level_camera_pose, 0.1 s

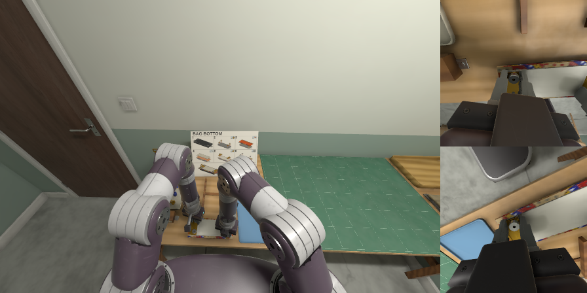R 30 838 275, 1 100 -1, -96 1 29, 25. L -124 836 333, -1 100 0, 95 0 -30, 25. Base. Camera 880, 0 69 72, 100 0 0
R508709319501600499404501529025 L469709333499600500595500470025 B500500500

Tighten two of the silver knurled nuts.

R507709319500600500403500525025 L469709333499600500597500474025
